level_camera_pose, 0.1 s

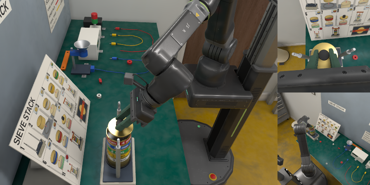R -20 554 462, -61 79 -3, -5 0 100, 27. Base. Camera 1602, 4 68 73, 100 -6 0
R495638365439579497495500600027 B500500500

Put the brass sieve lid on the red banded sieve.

R493638365439579497495500600000
